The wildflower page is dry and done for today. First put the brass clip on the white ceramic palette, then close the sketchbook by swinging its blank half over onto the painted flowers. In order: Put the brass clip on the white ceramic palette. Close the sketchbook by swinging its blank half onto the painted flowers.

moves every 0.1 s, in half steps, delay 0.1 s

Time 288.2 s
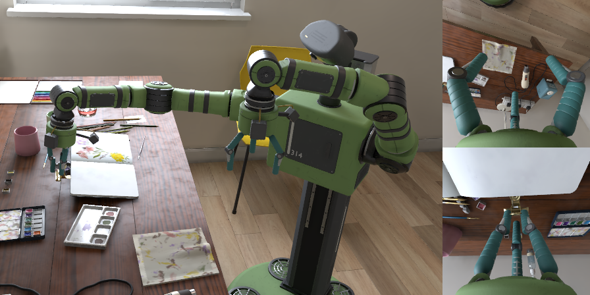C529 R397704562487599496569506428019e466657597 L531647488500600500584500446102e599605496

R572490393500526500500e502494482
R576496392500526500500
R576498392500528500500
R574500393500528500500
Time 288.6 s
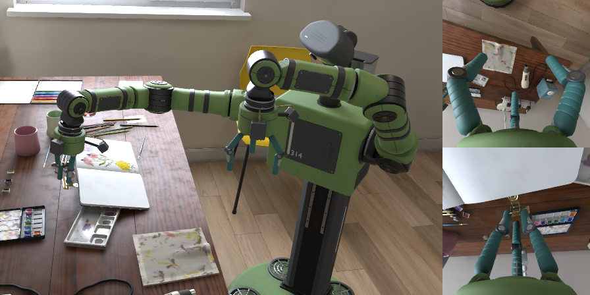C529 R408702546486599498560507420020e466657595 L531647488500600500584500446102e599605496

R567506402501526498500
R558510416501522498500
R542518440500516500500
R527522462
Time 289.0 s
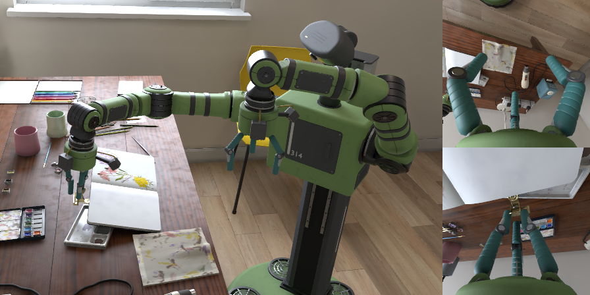C529 R420702529487599500548507413020e467657586 L531647488500600500584500446102e599605496

R512518483499506502500
hold
hold
hold
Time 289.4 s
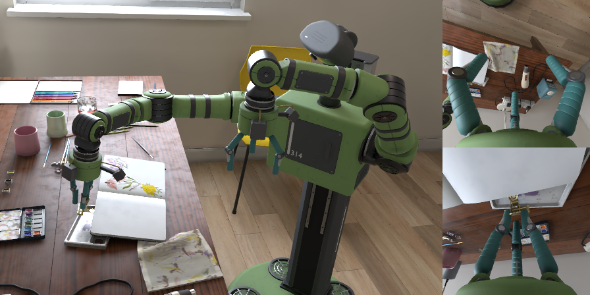C529 R423706524486599500545506411020e467659583 L531647488500600500584500446102e599605496

R503498499
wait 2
L494508511503502505493
L486518525505506510478
L471534545509512518500
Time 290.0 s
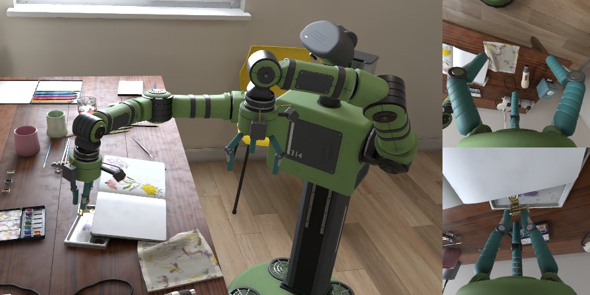C529 R423706524486599500545506411020e467659584 L531648488499600500584501446101e599605496

L459544563514516523473
L450556579518518529500
L445562587521520534472e508516473
L443564593520522536500e504520474
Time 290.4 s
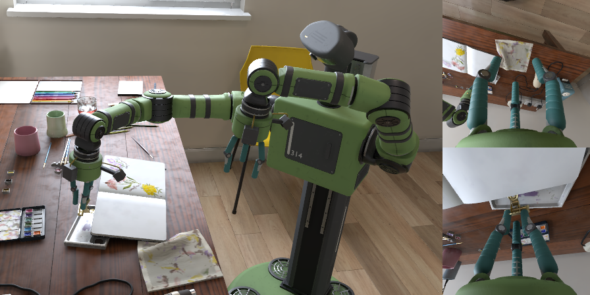C529 R423706524486599500545506411020e467659584 L525654497488599507579514440060e601607493

R500498500 L442566597522522536473e496526473
L440566596522524536500e488536473
L440566596522524536478
L444560589521522534500
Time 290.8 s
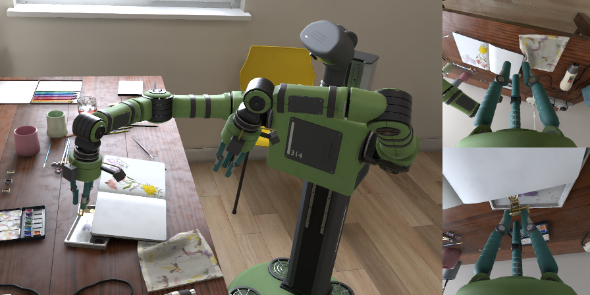C529 R423706524486599500545506411020e467659583 L515665513471593521566536434023e601611489

L451554583519518531487
L461542563515514526500
L473532546511512518500
L483518526
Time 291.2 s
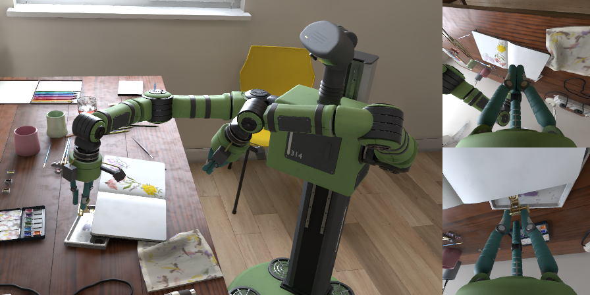C529 R423706524486599500545506411020e467659583 L506675527458584535550553432002e596618485

L491508514503504505500
hold
hold
hold
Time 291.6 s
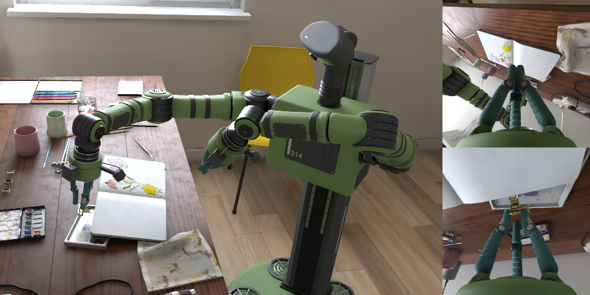C529 R423706524486599500545506411020e467659583 L504677530455581538546557432002e594620484

R495494496502498501500
R488488492502492501500
R483484488501484503500
R482484490500480500500
R482486490500478500500
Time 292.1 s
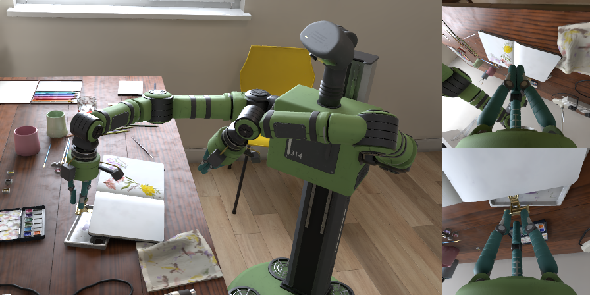C529 R421705523486599500548507413020e467658581 L504677530455581538546557432002e594620484

R484488491500478500500
R486492491500476500500
R486494491500474500500
R488494492500474500500
